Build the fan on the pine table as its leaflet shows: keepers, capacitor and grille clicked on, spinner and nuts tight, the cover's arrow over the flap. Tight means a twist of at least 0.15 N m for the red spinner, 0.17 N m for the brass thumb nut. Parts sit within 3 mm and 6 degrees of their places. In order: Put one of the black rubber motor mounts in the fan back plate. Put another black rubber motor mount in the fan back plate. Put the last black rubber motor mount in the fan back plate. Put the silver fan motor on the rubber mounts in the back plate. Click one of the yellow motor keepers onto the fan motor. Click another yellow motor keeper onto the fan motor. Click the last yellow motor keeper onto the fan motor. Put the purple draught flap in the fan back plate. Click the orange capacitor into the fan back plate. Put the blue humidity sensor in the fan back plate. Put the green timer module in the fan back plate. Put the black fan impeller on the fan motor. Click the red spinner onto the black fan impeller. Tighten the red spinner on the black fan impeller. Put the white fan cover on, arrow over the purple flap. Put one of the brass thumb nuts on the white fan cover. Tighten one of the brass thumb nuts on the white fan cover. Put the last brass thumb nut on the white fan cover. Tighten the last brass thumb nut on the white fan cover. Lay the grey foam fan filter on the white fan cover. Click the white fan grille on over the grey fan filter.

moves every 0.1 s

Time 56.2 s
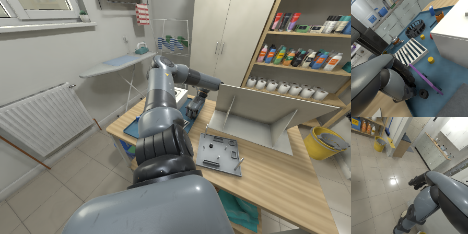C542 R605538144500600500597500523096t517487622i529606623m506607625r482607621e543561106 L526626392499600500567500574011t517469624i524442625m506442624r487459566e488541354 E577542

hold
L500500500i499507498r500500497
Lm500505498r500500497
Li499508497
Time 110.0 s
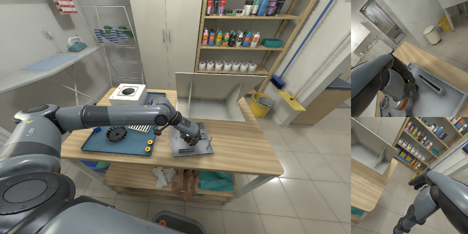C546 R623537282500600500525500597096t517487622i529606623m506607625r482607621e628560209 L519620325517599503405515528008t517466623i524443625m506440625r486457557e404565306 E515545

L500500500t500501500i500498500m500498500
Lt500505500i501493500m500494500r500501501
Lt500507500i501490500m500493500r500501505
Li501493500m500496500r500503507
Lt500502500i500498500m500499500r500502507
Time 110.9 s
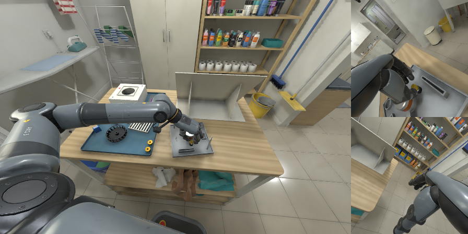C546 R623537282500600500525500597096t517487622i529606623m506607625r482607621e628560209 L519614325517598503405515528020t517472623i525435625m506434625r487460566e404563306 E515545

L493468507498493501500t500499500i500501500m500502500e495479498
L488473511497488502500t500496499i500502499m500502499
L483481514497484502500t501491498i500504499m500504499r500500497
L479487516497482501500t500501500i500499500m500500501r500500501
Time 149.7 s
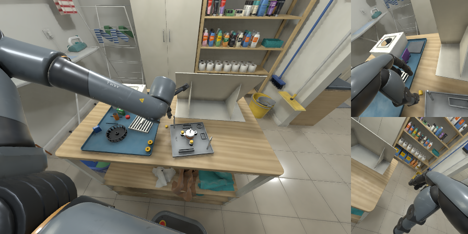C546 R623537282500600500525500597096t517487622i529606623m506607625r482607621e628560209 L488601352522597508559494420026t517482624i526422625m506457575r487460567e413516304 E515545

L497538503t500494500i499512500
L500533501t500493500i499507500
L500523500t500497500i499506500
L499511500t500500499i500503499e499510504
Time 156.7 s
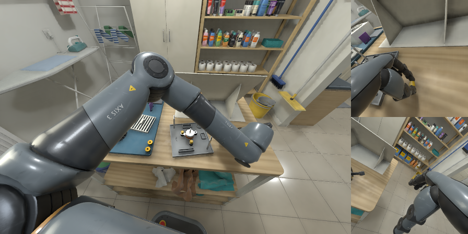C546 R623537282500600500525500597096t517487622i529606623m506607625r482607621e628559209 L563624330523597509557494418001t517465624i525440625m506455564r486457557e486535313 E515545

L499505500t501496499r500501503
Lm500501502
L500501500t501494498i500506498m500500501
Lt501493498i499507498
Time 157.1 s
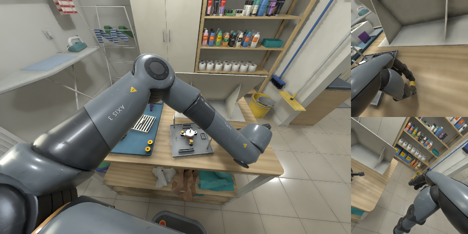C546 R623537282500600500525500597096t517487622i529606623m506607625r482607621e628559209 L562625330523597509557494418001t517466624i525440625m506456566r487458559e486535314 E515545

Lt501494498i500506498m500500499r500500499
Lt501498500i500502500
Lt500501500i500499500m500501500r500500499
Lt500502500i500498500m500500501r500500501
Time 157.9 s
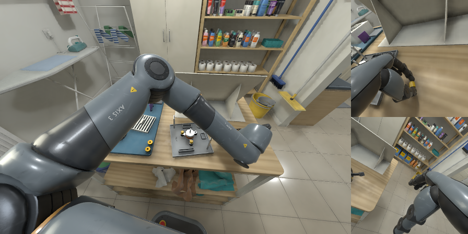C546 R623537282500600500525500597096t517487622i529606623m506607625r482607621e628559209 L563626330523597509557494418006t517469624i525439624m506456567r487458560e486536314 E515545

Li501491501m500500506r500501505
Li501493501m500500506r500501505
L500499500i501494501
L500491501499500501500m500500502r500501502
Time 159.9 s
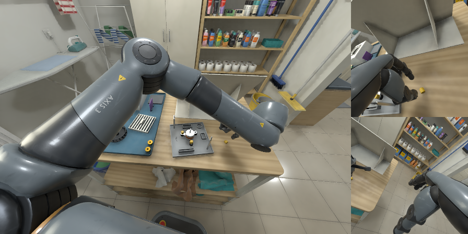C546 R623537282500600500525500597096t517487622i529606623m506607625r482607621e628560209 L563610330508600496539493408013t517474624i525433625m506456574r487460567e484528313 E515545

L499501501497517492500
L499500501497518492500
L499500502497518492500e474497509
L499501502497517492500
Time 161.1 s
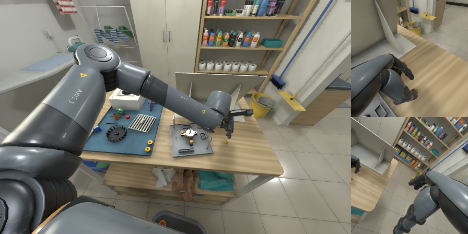C546 R623537282500600500525500597096t517487622i529606623m506607625r482607621e628560209 L563611331526590466457480412013t517474624i525433625m506456574r487460567e453532322 E515545

L499501502497517492500
L500501502497517492500e491502500
L500500502497517492500
L500501502497517493500
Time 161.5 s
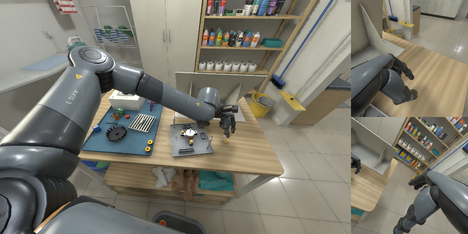C546 R623536282500600500525500597096t517487622i529606623m506607625r482607621e628559209 L563611331526586455433483427013t517474624i525433625m506456574r487460567e449534322 E515545

L500502502497515494500
L500506501498511495500
L500510500499507497500
L500508500500504498500
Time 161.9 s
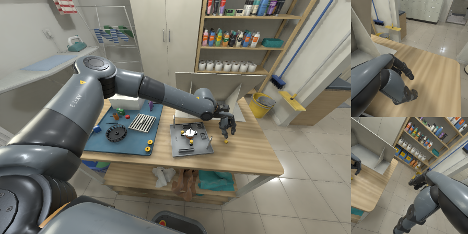C546 R623536282500600500525500597096t517487622i529606623m506607625r482607621e628559209 L563613331525583449423485438013t517474624i525433625m506456574r487460567e448539323 E515545

hold
L500500500500500500500
hold
L499501500
L498506503
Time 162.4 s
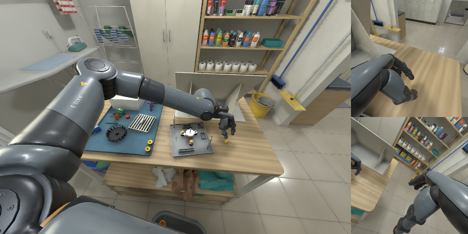C546 R623536282500600500525500597096t517487622i529606623m506607625r482607621e628559209 L563614332525582449422486439013t517474624i525433625m506456574r487460567e448540323 E515545

L497512507e503505501
L496513507
L496511506
L498507504
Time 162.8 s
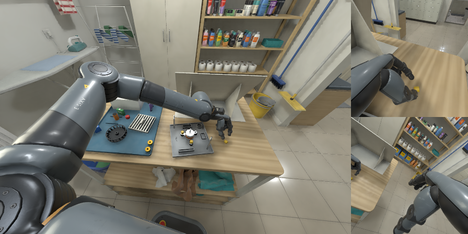C546 R623537282500600500525500597096t517487622i529606623m506607625r482607621e628559209 L561619334525582449422486439013t517474624i525433625m506456574r487460567e448543324 E515545

hold
hold
hold
L501505495
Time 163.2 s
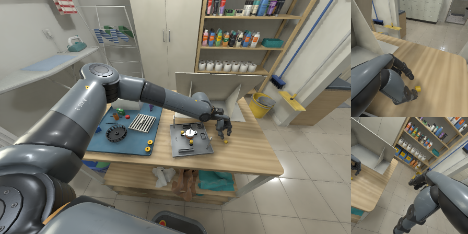C546 R623537282500600500525500597096t517487622i529606623m506607625r482607621e628559209 L561620335525583449422486439013t517474624i525433625m506456574r487460567e448544324 E515545

L502509491500500501500
L503511491
L503510493
L502510496
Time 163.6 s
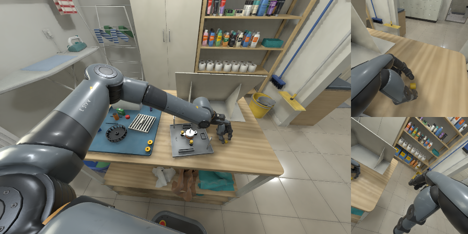C546 R623537282500600500525500597096t517487622i529606623m506607625r482607621e628559209 L562625331524583449422485439013t517474624i525433625m506456574r487460567e450544324 E515545

L501509497
L500505499
hold
Li500499500
Lt500497500i500503500
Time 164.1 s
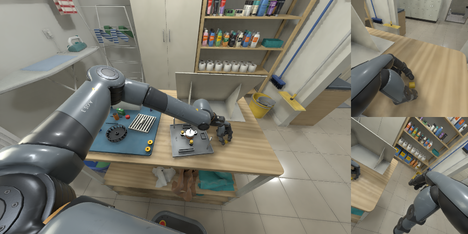C546 R623536282500600500525500597096t517487622i529606623m506607625r482607621e628559209 L563626331524583449422485439013t517474624i525434625m506456574r487460567e451546324 E515545

Lt500495500i500505500
Lt500495500
Lt500495500i499506500
L499502499t500495500i499506500
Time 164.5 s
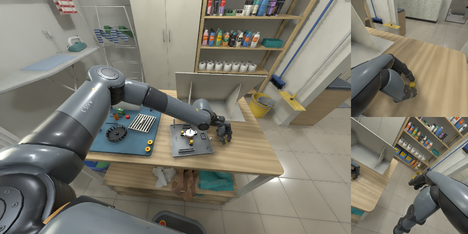C546 R623537282500600500525500597096t517487622i529606623m506607625r482607621e628559209 L563626331524583449422485439005t517469624i525439625m506456574r487460567e451546324 E515545

Lt500495500i499506500
Lt500495500i499507500
Lt500497499i499505498
Lt500493497i499508496m500500498r500500498
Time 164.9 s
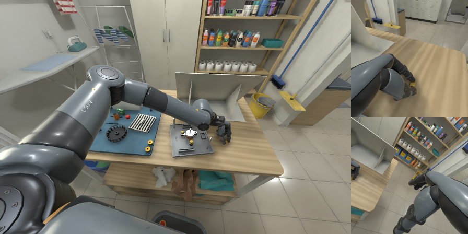C546 R623537282500600500525500597096t517487622i529606623m506607625r482607621e628559209 L563626331525583449422485439002t517467624i524442626m506456574r487460567e451546324 E515545

Lt501489496i499511495m500500497r500500497
hold
Lm500500497r500500497
Lm500500497r500500497
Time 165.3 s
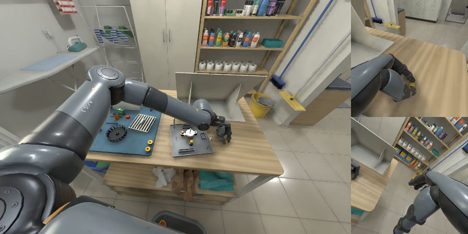C546 R623536282500600500525500597096t517487622i529606623m506607625r482607621e628559210 L563626331524583449422485439000t516466623i524443625m506456571r487460563e451546324 E515545

hold
Lm500500497r500500497
L499501501
L499495501m500500497r500499497
L500488500502500501500
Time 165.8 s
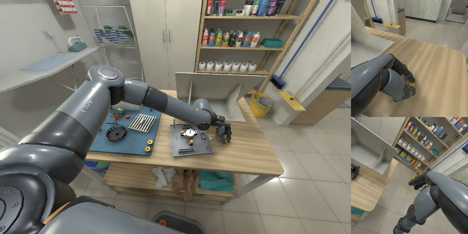C546 R623537282500600500525500597096t517487622i529606623m506607625r482607621e628559209 L563626331524583449422485439000t516466623i524443625m506456567r487460560e451545324 E515545

L501487499505500502500t503491498i500509497m500500497r500499498
L501492498508500504500t503495499i500505498m500499498r500499499
L501496497512500506500t503496499m500499500r500499500
L501498496515500507500r500500501e509488498
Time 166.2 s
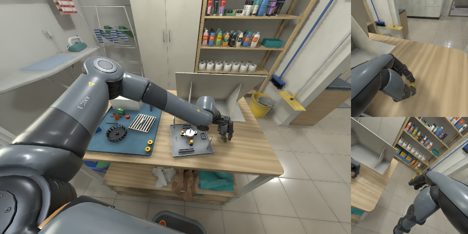C546 R623536282500600500525500597096t517487622i529606623m506607625r482607621e628559209 L563622330519590460423488437001t516466623i524442625m506456564r487458557e452539323 E515545

L501499497516500508500m500500502r500500502
L502499497516500508500t501495499i500505499
L502498497517500508500
L502499496517500508500m500500501
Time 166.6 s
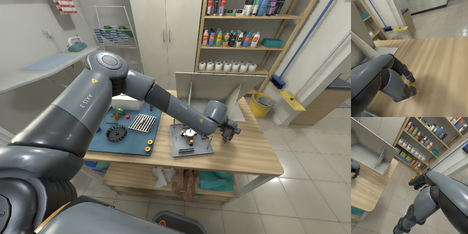C546 R623536282500600500525500597096t517487622i529606623m506607625r482607621e628559209 L563622330509598480424494435002t517467624i524442625m506456566r487458559e457536323 E515545

L501499497516500508500
L501500496516501508500
L501500496516500508500
L502500496516500508500
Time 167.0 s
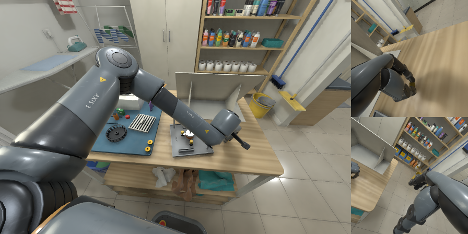C546 R623536282500600500525500597096t517487622i529606623m506607625r482607621e628559209 L563621329496600508424502435001t517467624i524442625m506456567r487458559e464534321 E515545

L502500497517500508500
L501500497517500508500e526492491
L501500496516500508500
L501501496516500508500
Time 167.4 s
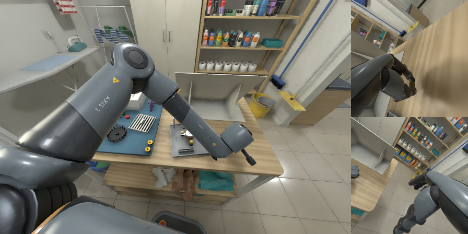C546 R623537282500600500525500597096t517487622i529606623m506607625r482607621e628560209 L563621329484593532423509436001t517467624i524442625m506456567r487458559e475531318 E515545

L502501497516500508500
L502501497516500508500
L501501497516500508500
L500501497515500507500
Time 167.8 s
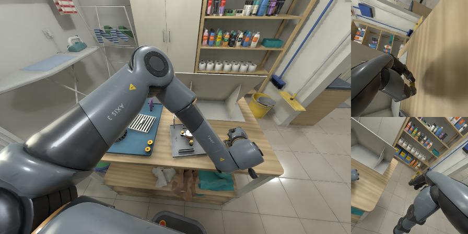C546 R623537282500600500525500597096t517487622i529606623m506607625r482607621e628560209 L564621329474580554422515439001t517467624i524442625m506456567r487458559e487532312 E515545

L500503497512500506500e521502487
L501504499508500504500
L500506499505500502500
L500508500
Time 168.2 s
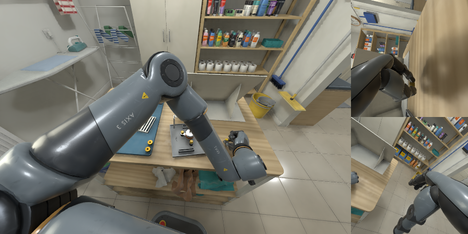C546 R623537282500600500525500597096t517487622i529606623m506607625r482607621e628560209 L564622328469570564421518442001t517467624i524442625m506456567r487458559e493533308 E515545

L500509500501500501500
L500508500
L500505500
hold
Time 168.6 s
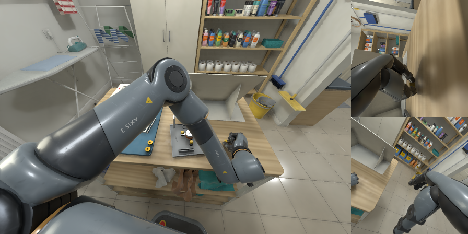C546 R623537282500600500525500597096t517487622i529606623m506607625r482607621e628560210 L564625329468569565421519442001t517467624i524443625m506456567r487458559e495535308 E515545

Lt501493498i499506498
Lt501492497i499507497m500500499r500500499
Lt502490497i499509497m500500498r500500498
L500501500t502490497i499510496m500500497
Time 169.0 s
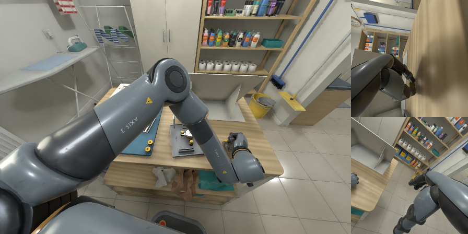C546 R623537282500600500525500597096t517487622i529606623m506607625r482607621e628560210 L564625329469569565421519442001t516466623i524443625m506456567r487458559e495536308 E515545

L500500500t502492498i499508497m500500498
Lt501498499i500503499m500500501r500500501
Lt500501500i500499500m500500502
Lt500501500i500498500
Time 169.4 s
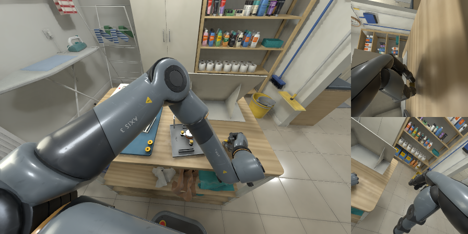C546 R623537282500600500525500597096t517487622i529606623m506607625r482607621e628560209 L564625329468569565421518442002t516468623i524442625m506456566r487458558e495535308 E515545

Lt500502500i500497500
hold
Lt500502500i500498500
Lt500501500i500498500
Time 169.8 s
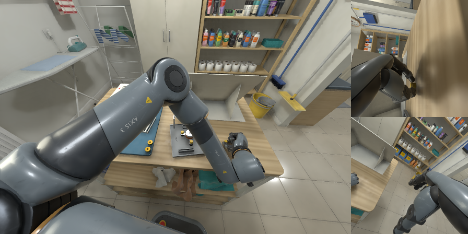C546 R623537282500600500525500597096t517487622i529606623m506607625r482607621e628560209 L564625329468569565421518442005t516469623i525440625m506456566r487458559e495535308 E515545

Lt500501500i500496500
Lt501505500i501492500m500501504r500501503
Lm500500505r500501505
Lt501505500m500500506r500501506
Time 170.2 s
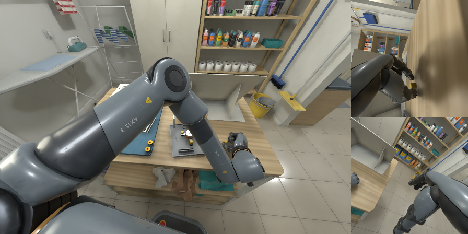C546 R623537282500600500525500597096t517487622i529606623m506607625r482607621e628560209 L564625329468569565421518442011t516472623i525433625m506456569r487459561e495535308 E515545

Li500499500m500500505r500501505
Lt501503501
L500498500t501503501
L500491500m500500501r500500501
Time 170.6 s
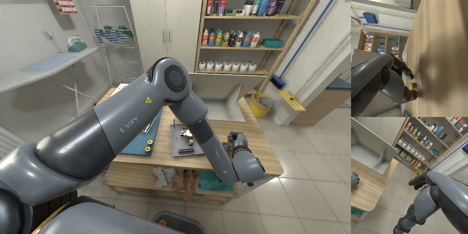C546 R623537282500600500525500597096t517487622i529606623m506607625r482607621e628560209 L564625329468569565421518442015t516475624i525432625m506456574r487460566e494535308 E515545

L500483500499500499500
L499481500497498497500t500499500e492486502
L499483500495496496500
L500488501493493494500
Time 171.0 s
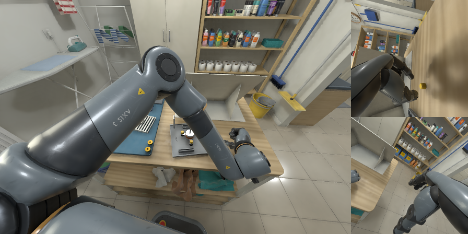C546 R623537282500600500525500597096t517487622i529606623m506607625r482607621e628560209 L564618328469573561423519439015t517476624i525432625m506456575r487460567e491530309 E515545

L500492501490491491500
L499494501489490490500
L498494501488490490500
L499493501488490490500
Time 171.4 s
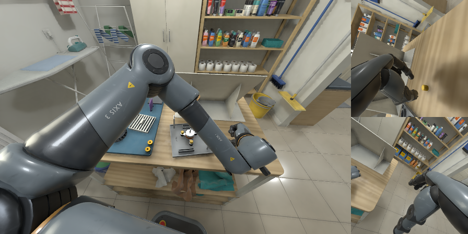C546 R623537282500600500525500597096t517487622i529606623m506607625r482607621e628559209 L564615328472584546434518427015t517475624i525432625m506456575r487460567e485531313 E515545

L499494501488490489500
L499494501488489489500e486501507
L499494501489489490500
L498494501489490490500
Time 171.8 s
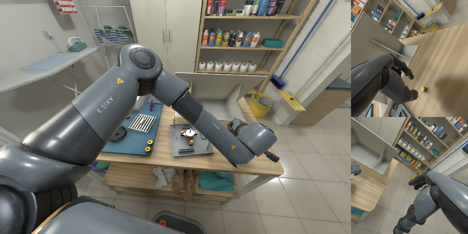C546 R623537282500600500525500597096t517487622i529606623m506607625r482607621e628560209 L564613328483596524451512414015t517475624i525432625m506456575r487460567e479532316 E515545

L498495501488490490500
L498495501489491490500
L498496501490491491500
L499496501492493493500
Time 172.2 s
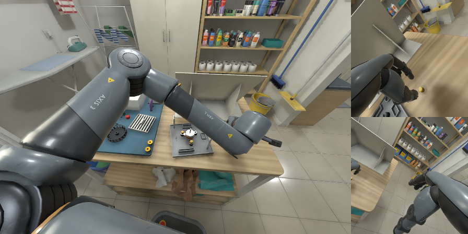C546 R623537282500600500525500597096t517487622i529606623m506607625r482607621e628559209 L564611327495600505466503406015t517475624i525432625m506456575r487460567e472534319 E515545

L500497500494496495500
L500499500497498498500
hold
hold
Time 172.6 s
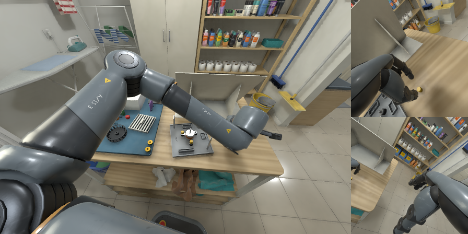C546 R623537282500600500525500597096t517487622i529606623m506607625r482607621e628560209 L564610327500600500470500405015t517475624i525432625m506456575r487460567e469535320 E515545

hold
Lt500504500i501494501m500500504
Lt499515501i501484502m500498520
Lt500527501i503471501m500477541
Lt500530498i503471498m500445544
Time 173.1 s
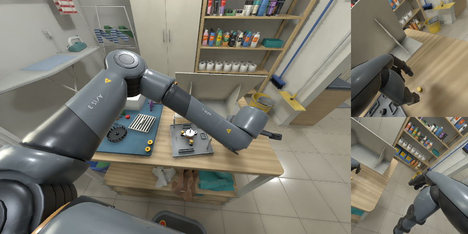C546 R623537282500600500525500597096t517487622i529606623m506607625r482607621e628559209 L564610327499600500469500405037t516489625i527416627m506454596r487460567e469535320 E515545

Lt501524496m500446529
Lt500514497i501489497m500458509
Lm500481500
hold
